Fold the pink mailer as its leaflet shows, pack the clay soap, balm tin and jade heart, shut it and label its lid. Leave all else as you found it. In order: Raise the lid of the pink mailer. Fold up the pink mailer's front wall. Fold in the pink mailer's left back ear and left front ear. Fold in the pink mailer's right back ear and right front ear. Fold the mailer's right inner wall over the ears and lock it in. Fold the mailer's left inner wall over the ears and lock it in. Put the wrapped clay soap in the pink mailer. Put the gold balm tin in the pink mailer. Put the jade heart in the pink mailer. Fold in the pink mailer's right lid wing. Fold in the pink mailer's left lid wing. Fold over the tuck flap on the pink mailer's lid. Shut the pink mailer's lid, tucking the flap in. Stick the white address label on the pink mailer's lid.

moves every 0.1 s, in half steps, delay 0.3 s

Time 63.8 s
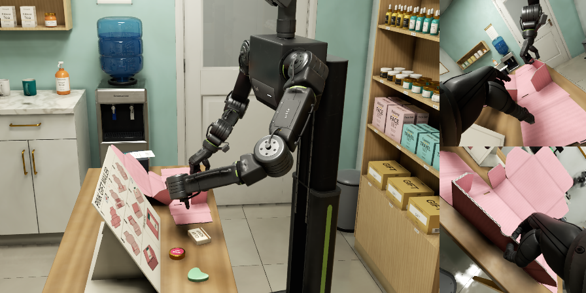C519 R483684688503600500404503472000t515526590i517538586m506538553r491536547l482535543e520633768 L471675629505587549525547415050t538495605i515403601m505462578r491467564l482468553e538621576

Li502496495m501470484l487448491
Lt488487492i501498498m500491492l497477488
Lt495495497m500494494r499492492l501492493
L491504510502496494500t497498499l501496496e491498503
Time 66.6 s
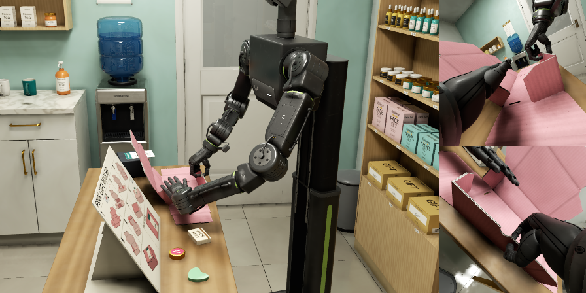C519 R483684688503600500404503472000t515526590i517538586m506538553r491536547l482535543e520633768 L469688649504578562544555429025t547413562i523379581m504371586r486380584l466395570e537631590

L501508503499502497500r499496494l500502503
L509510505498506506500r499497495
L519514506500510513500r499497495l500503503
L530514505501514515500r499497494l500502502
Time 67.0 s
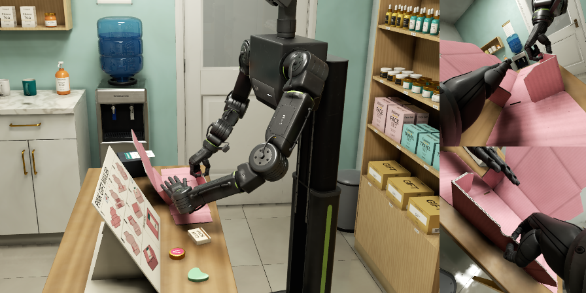C519 R483684688503600500404503472000t515526590i517538586m506538553r491536547l482535543e520633768 L469688649504578562543555428025t547413562i523379581m504371586r486381585l467396571e537631590

L534516505503516511500r499497494
L536516505502516507500r499498494l500502502
L536518505501514503500r500500498l500502502
L524518504499510502500r500500499
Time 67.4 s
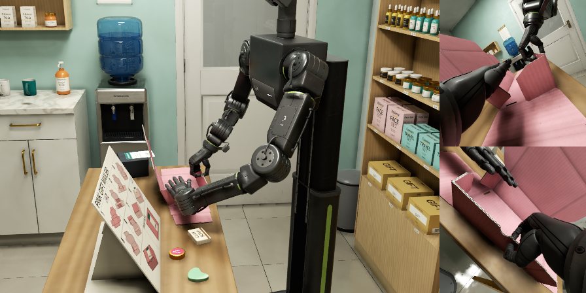C519 R483684688503600500404503472000t515526590i517538586m506538553r491536547l482535543e520633768 L473689649501579562534558426025t547413562i523379581m504371586r485379583l467397571e539632590

L510518501499506504500r500501502l500502502
L499520502498504508500r500501503
L494524504497502510500r500500501
hold
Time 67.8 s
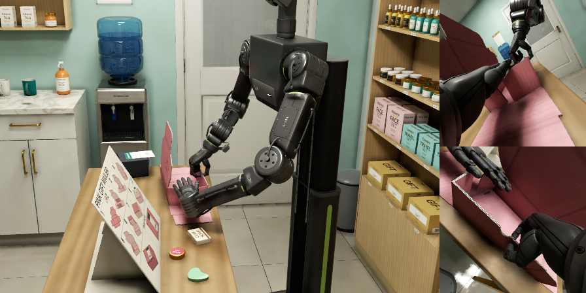C519 R483684688503600500404503472000t515526590i517538586m506538553r491536547l482535543e520633768 L478691650501578562527560424025t547413562i523379581m504371586r485378581l467397571e541633590

Lt500501502l499502502
Ll498502502
Ll498501502
Lt503503503
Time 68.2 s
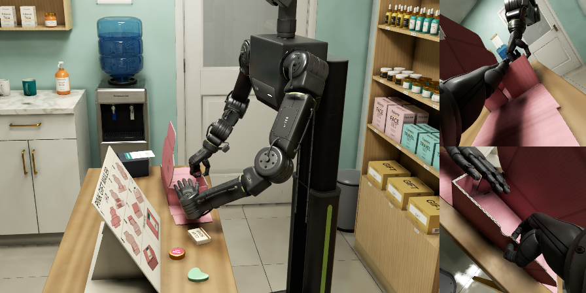C519 R483684688503600500404503472000t515526590i517538586m506538553r491536547l482535543e520633768 L477692650498579562523560424023t545410559i523379581m504371586r485378582l468397571e541633591

Lt503503504l498502503
Ll498504505
L498520506t504504505
L496524513t504504505l498505506
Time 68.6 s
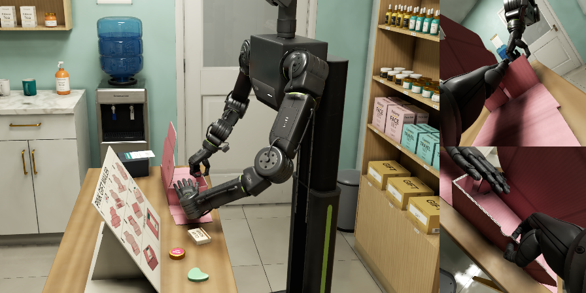C519 R483684688503600500404503472000t515526590i517538586m506538553r491536547l482535543e520633768 L477692650498579562523560424023t544410559i523379581m504371586r485378582l467394568e541633591

L495526515
Lt503505506l497506506
Lt503505507l497506506
L501526504
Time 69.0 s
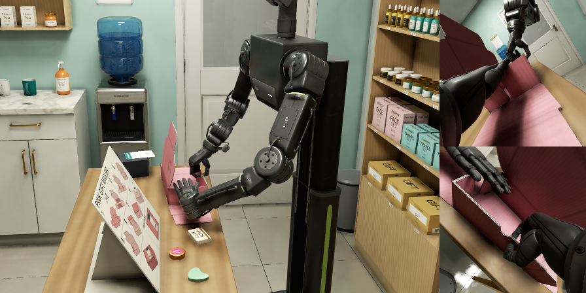C519 R483684688503600500404503472000t515526590i517538586m506538553r491536547l482535543e520633768 L477692651498578562523561424023t545410560i523379581m504371586r485378582l467394569e540633592

Lt507507508l497506506
L503526503t505507509l497506506
hold
R501524504 Lt506507508
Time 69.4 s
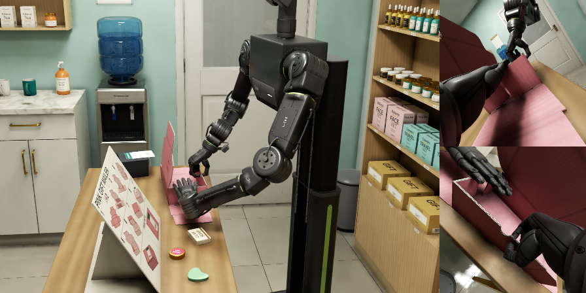C519 R482684687503600500404503472000t515527590i517539587m506538553r491536547l482535543e520633768 L476692652498578562523561424022t543410560i523379581m504371586r485378582l467396570e540634593

Lt509507507
Lt511509507
Lt511509506
L503526503t513510507
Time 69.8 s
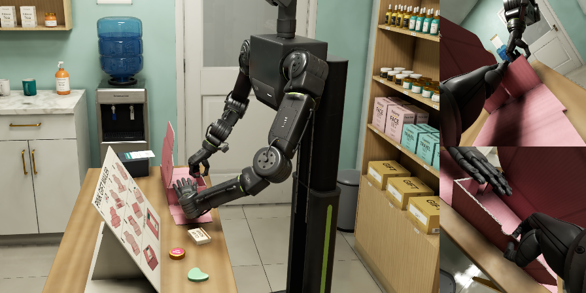C519 R482684688503600500404503472000t515527589i517540588m506538553r491536547l482535543e520633768 L476692652498579562523561424022t540410561i523379581m504371586r485378582l467397571e540634592

Lt517511506l497505506
Lt518510504
Lt517510504l497506507
Lt516510504
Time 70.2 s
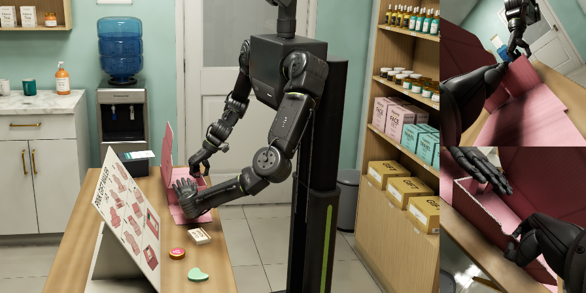C519 R483684688503600500404503472000t515527589i517540588m506538553r491536547l482535543e520633768 L476692652498578562523561424024t541411562i523379581m504371586r485378582l466396570e539633593

Lt516510503
Lt516511503
R493524502 L505530504l497508508
Lt515511504
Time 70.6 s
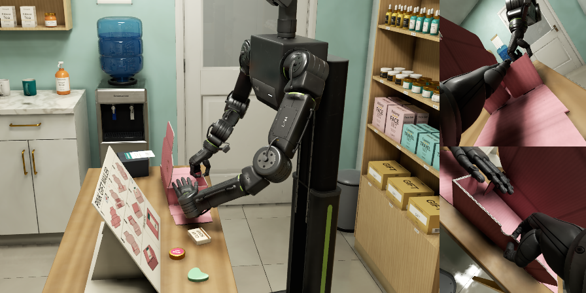C519 R483684688503600500404503472000t516527590i517539588m506538553r491536547l482535543e520633768 L476691652498578562523561424025t547413562i523379581m504371586r485378582l466395569e539633592

L505530504t510508505
Lt508508506l497508507
L505528504497500497500
L509522505501500485500t506507507
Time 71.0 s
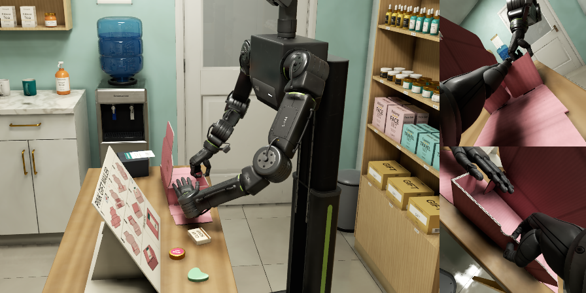C519 R483684688503600500404503472000t516527590i517539587m506538553r491536547l482535543e521633768 L476691652499578562523561424026t549414560i523379581m504371586r485378582l467397572e539633592

L513518506502500475500t506507507l497506505
L519516506502498473500t504506507
L519520506t504505506
L513524504499500491500t502504506l497505505
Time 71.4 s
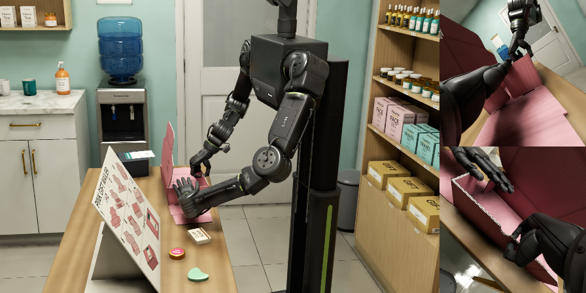C519 R483684688503600500404503472000t516527590i517539587m506538553r491536547l482535543e521633768 L477691652503578563526560425027t548415563i523379581m504371586r485378582l467398573e539633592

L506526502497500503500t501504505
L501530503495500509500t504505504
L499532504494500513500t501504503
L499532504494500511500t502503504l497504504
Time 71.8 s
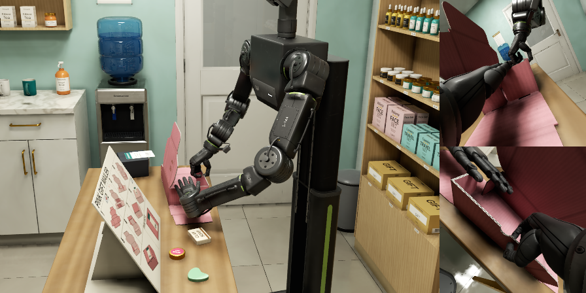C519 R483684688503600500404503472000t516527590i517539587m506538553r491536547l482535543e521633768 L479691652506577563529559425027t544414566i523379581m504371586r485378582l467399573e540633592

Lt502503503
Lt504503504
Lt505504503
Lt506504504l498504504
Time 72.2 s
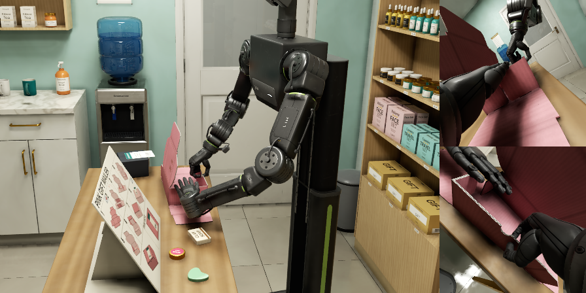C519 R483684688503600500404503472000t516527590i517539587m506538553r491536547l482535543e520633768 L478691652501578562525560424023t539411563i523379581m504371586r485378582l466398573e541634592

Lt507505504
L502526507l498503504
L503526509t508505505
L503526509l498504504
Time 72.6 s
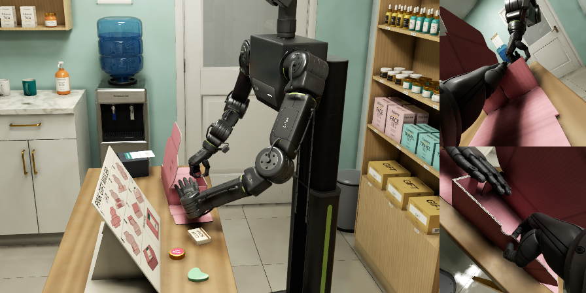C519 R483684688503600500404503472000t516527590i517539587m506538553r491536547l482535543e520633768 L478692652500578562525560424022t537410562i523379581m504371586r485378582l466398572e541634592

L503528509t508505505l498504504
Lt508506505
Ll498504504
Lt509507506
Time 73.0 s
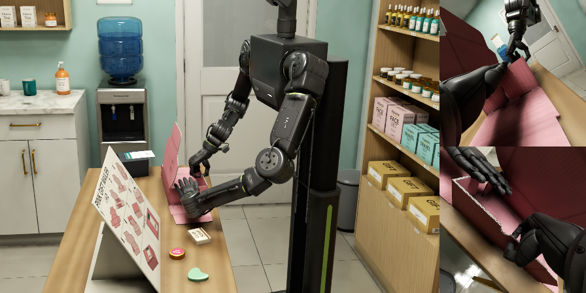C519 R483684688503600500404503472000t516527590i517539587m506538553r491536547l482535543e520633768 L478692652499578562525560424022t538410562i523379581m504371586r485378582l466397572e541634592

hold
hold
Rt500509496i501493497 Lt509507507
R497520503t500501500i500499500 Ll498505505
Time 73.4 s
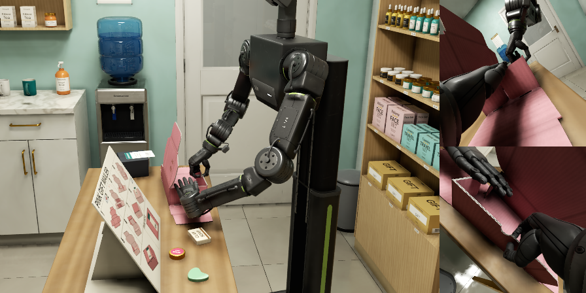C519 R483684688503600500404503472000t516527590i517539587m506538553r491536547l482535543e520633768 L478692653500578562525560424022t537410561i523379581m504371586r485378582l466397571e541634592

R497518503t500499500i500500501
R497510501t500498500i500501500 Lt508507507
R499502502t500497500i500502501 Ll498505505
Rt500497500i500503500
R499498502t498491501i498513502m500500502r500500503l500498502
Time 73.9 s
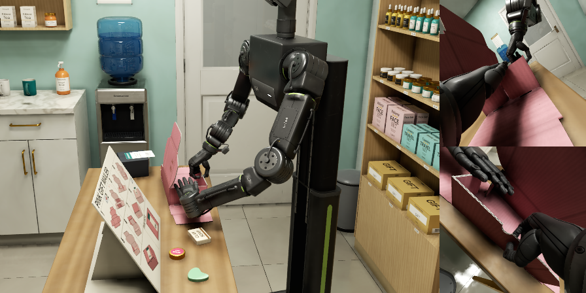C519 R482686688503600501404503472001t516525590i517539588m506538553r491536546l482535542e521633768 L478692653500578562525560424023t538410562i523379581m504371586r485378582l467397572e541634592

R500498500t497488501i497519503m500498506r500499503l500498504
R500496500t497486503i496521503m500499505r500498506 Lt507506507
R500496500t498486508i497521505m500499507r500499504l501498503
R500496500t499486512i498520510r501498505l501500504 Ll497504504
